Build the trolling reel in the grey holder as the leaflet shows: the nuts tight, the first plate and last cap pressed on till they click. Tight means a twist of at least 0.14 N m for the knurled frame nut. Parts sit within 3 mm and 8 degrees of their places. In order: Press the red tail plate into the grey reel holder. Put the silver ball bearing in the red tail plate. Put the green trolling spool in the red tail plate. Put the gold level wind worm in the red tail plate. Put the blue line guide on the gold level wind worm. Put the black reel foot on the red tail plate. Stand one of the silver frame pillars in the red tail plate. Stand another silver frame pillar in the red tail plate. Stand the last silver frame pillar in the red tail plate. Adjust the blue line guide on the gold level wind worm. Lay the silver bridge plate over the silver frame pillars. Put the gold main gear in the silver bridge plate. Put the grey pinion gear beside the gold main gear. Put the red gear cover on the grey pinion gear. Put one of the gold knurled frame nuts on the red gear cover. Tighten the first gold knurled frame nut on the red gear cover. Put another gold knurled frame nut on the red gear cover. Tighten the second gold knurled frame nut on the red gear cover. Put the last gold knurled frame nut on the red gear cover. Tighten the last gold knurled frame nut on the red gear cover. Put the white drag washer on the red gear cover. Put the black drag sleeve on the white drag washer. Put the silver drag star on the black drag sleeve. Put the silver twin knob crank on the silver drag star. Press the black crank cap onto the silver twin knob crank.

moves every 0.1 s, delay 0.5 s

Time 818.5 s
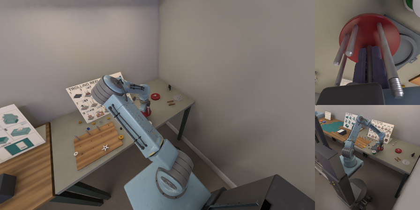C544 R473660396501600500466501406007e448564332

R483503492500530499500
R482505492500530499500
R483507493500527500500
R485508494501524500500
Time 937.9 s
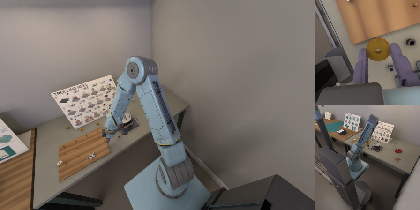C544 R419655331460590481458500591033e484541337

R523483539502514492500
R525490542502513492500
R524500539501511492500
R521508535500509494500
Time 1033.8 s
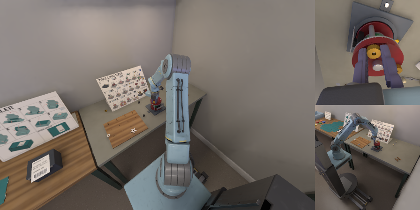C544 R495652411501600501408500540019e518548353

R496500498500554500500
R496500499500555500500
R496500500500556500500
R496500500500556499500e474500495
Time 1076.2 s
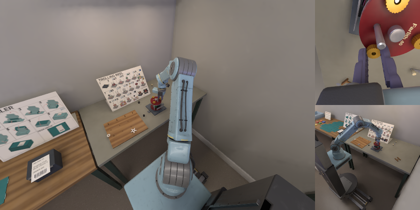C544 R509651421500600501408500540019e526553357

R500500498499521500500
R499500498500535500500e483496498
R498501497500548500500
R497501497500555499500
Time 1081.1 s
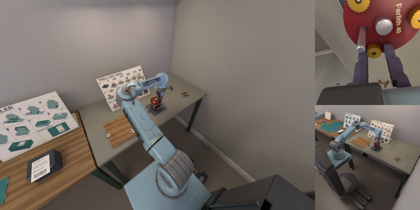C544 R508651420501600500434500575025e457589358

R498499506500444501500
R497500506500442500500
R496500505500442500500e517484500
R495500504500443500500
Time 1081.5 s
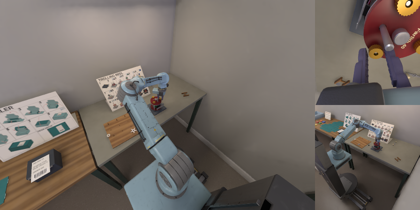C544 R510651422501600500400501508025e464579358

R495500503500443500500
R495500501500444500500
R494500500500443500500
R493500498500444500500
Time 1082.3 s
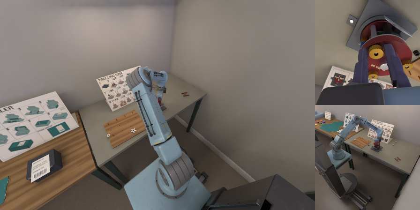C544 R507651426501600501505501400025e480563357

R498500494500443500500
R500500494500443500500
R501500494500442499500
R502500494500442500500e518492498
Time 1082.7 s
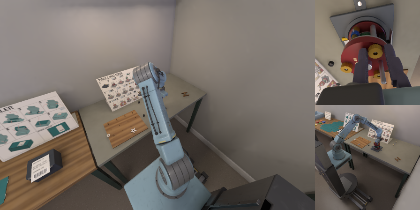C544 R504651424500600501578500438025e489557356

R503500494500443500500e519494499
R504500495500443500500
R505499497500443500500
R506500498500443500500
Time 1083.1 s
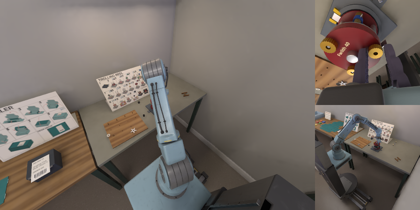C544 R504651422500600501598500518025e499553355

R506501499500444500500
R506500500500444500500
R506500501500444500500
R506500503500443500500
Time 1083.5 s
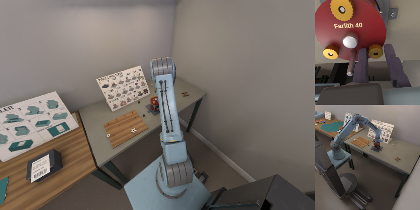C544 R505651420501600501550499587025e508551355

R505500504500445500500
R503500504500454500500
R501500504500464500500
R500500502500480500500
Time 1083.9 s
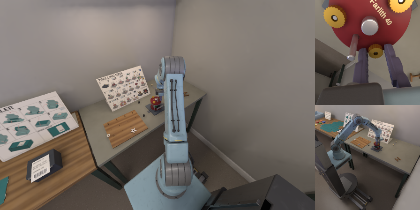C544 R507651420501600501468500595025e518551356

hold
hold
R500500500499500500500
hold
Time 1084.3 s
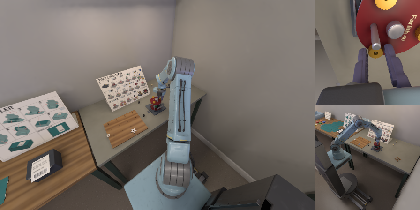C544 R509651421501600501412500547025e525553357

hold
R499500500500500500489
hold
hold
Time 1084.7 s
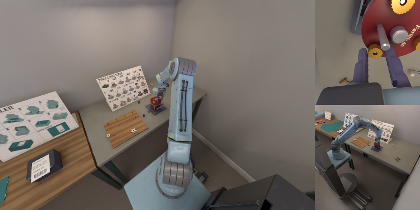C544 R509651421501600501407501537025e526553357

hold
hold
hold
R502500500500500500490
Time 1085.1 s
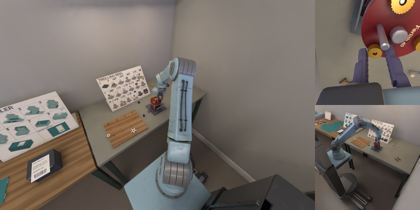C544 R509651421501600500407501536020e526553357

hold
hold
hold
R501500499500503500500
R500500499500515500500
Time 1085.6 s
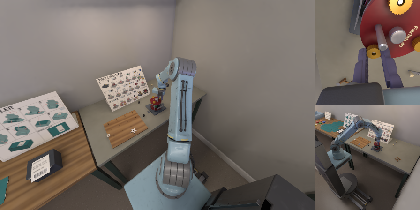C544 R509651421501600500407501536019e526554357

R499500498500529500500
R498500497500542500500
R497500497500552500500
R496500498500557500500
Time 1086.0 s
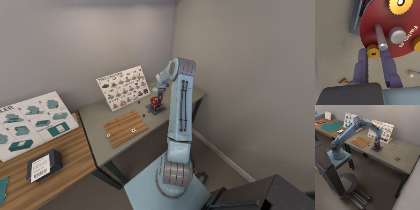C544 R509651422501600500407501536019e526553357

R496500499500557500500
R496500500500557499500e473498498
R496500500500557499500
R496500501500557499500
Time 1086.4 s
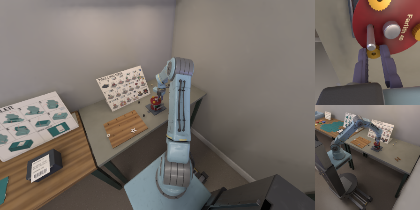C544 R508651421500600500435500576019e520552356

R496500502500558500500
R497500503500557500500
R498500503500557500500
R499500504500557500500
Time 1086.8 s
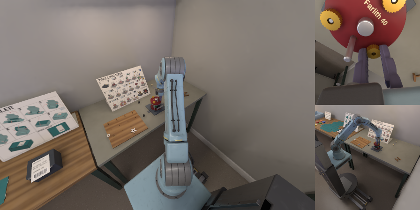C544 R506652420500600500515500599019e510551356

R500500504499557500500
R501500504499557500500
R501501504500557499500
R502501504500556499500
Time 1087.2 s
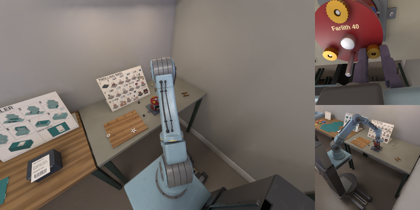C544 R504652421500600501585500553019e500553355

R503501503499557500500e477514502
R504501503500557500500
R504501502500557500500
R505501501500558500500
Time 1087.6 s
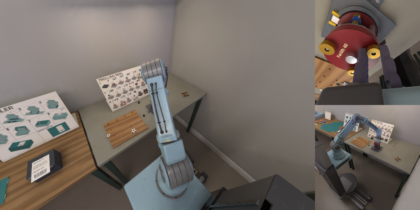C544 R504652423500600501596500471019e491556356

R505501500500557500500
R505501499500557500500
R505501498500556500500
R504501498500556500500
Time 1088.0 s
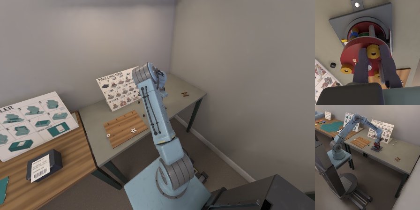C544 R506651425501600501541500409018e482562357

R504501497500558500500e478522501
R503501496500557500500
R502501496500556500500
R501501496500556500500
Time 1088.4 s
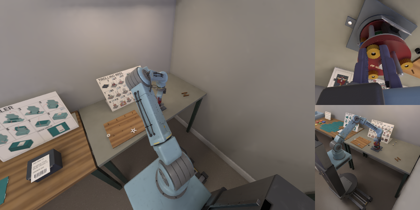C544 R508651424501600501459501409018e474568357

R500501496500558499500
R500500496500557499500
R499500496500556499500
R499500497500548500500
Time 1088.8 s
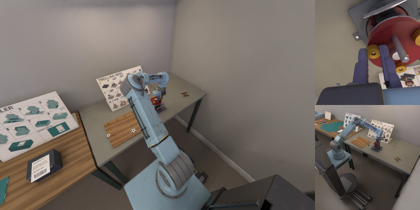C544 R509651423500600501404500471018e465577357

R499500498500538500500
R500500499500521499500
Re497509501
hold
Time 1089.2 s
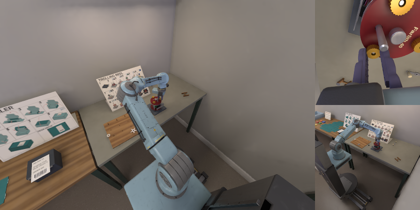C544 R508651421500600501415500553018e458587357

hold
R501500500500499500510
R501500500500499500507
hold
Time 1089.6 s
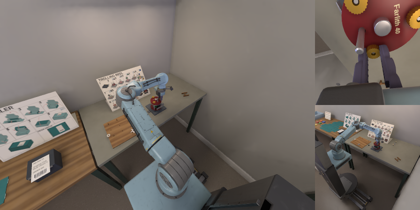C544 R508651421501600501447500585018e455593357

R500501500
R500501500500498500500
R502501499500486500500
R504500499500471500500
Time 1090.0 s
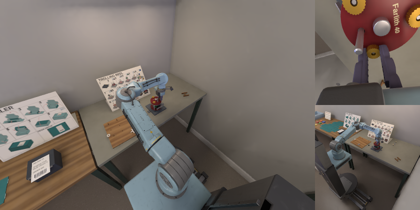C544 R508651421500600501447499585024e455593357

R505500502500456500500
R504500505500446500500
R502500506500443500500
R500499506500443500500
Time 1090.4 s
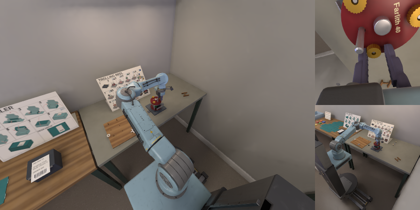C544 R508651420501600501444500583025e456592357

R499499506500442500500
R499500506500443500500
R497500506500441500500
R496500504500442500500
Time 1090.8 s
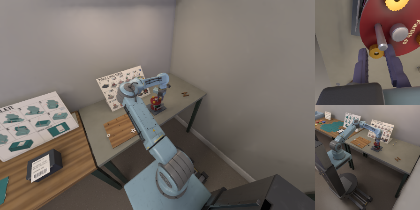C544 R510652422500600501404500529025e462581358

R495499503500442500500
R494499503500441500500e517485499
R494500501500442500500
R494500500500441500500
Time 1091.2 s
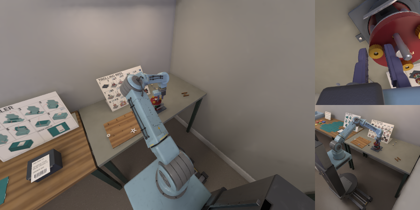C544 R509652424501600501416501446025e471572358

R494500498500442500500
R494500497500443500500
R495500496500443499500
R496499495500443499500
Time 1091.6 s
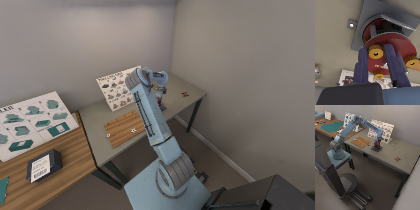C544 R507651426500600501488501401025e479565357

R497500495500441500500
R499500494500442500500
R500500494500443500500
R501500493500441500500
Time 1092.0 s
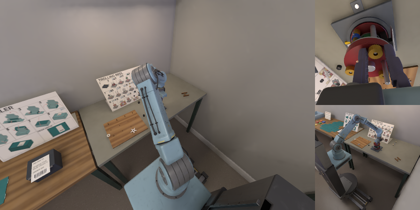C544 R505652425500600501568501426025e487558356

R503500494500441500500
R504500495500443500500
R504500496500442500500
R506500497500442500500e520497500
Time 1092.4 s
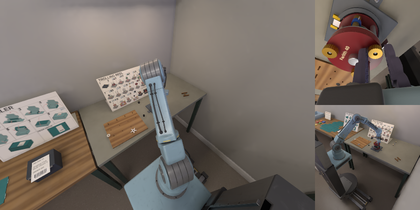C544 R503652422501600501600499504025e497554356

R506500498500443500500
R506500500500443500500
R506500501500443500500
R506500502500442500500
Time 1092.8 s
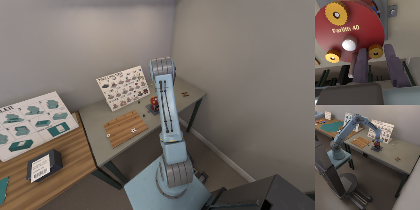C544 R505652420500600501560499580025e507551355

R505500503500444500500
R505500504500446500500
R502500505500452500500
R500500504500462500500
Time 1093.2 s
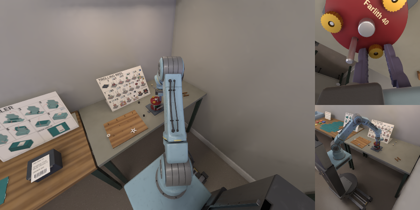C544 R507652420501600501478500597025e516551356

R500500502499477500500
R500500501
hold
hold
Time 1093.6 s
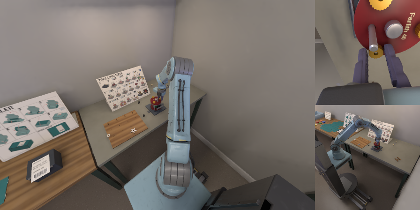C544 R509652421501600501413500550025e525553357

R500500500500500501489
hold
hold
hold
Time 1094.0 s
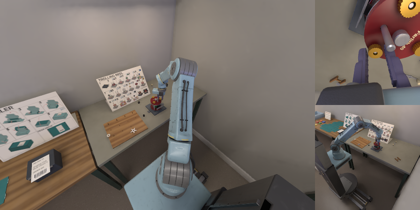C544 R509652422501600500403501523025e527554358

hold
R502500499500501499492
hold
hold
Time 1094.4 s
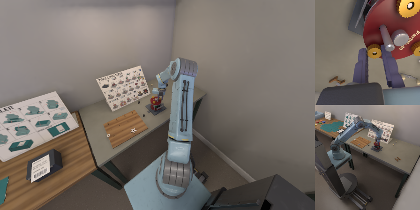C544 R509652422500600500403500523019e527554358

R502500499500501500500
R501500498500513500500
R500500497500527500500
R499500497500541500500
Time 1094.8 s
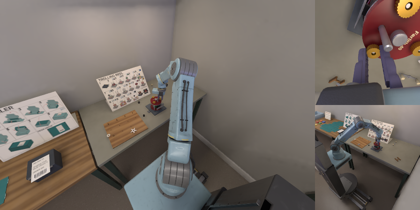C544 R509652422500600500403500524018e527554358

R498500496500552500500
R497500497500558500500
R496500497500557500500
R496500498500557500500
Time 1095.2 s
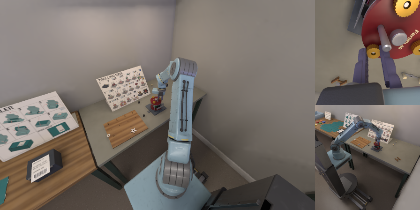C544 R508652422500600501407500536018e525553357

R496500499500556500500
R496500500499556500500
R496500501499557500500e473502499
R496500502499558500500
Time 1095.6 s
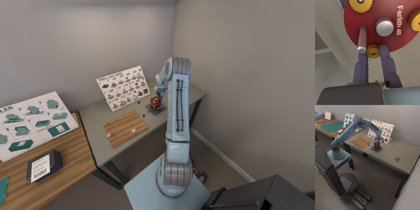C544 R507652420500600501458499591018e517551356

R497500503499558499500
R498500504499556499500
R498501504500557500500
R499501504500557500500
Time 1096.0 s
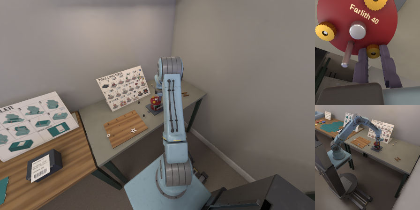C544 R506652420500600501540499592018e507551355

R500501505500557500500
R502501504500557500500
R502501504500557500500
R503501504499557500500
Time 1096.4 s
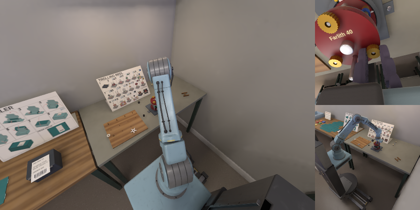C544 R504652422500600501595500530018e497554356

R504501503499556500500
R505501502500555500500
R505501501500557500500e477516501
R505501500500557500500
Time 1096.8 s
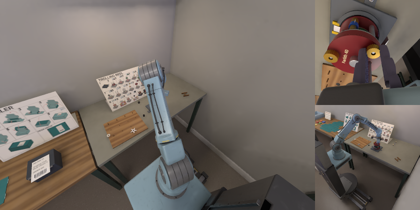C544 R505652424500600501585500447018e488558356

R505501499500558500500
R505501498500556500500
R505501497499557500500
R504501496499558500500
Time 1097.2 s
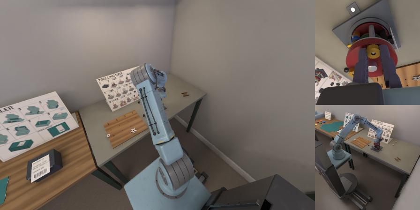C544 R506652425500600501517501402018e480563357

R503501496500556499500
R502501495500557499500
R501501495500557500500
R500501495500557500500e481526500
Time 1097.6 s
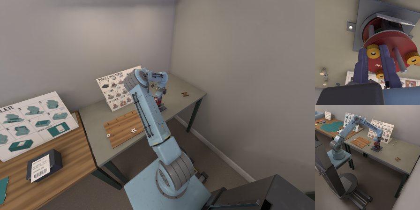C544 R508652424500600501437501422018e471571357

R500501495499556500500e482528500
R499500496499549500500
R499500497500538499500
R499500498500523499500
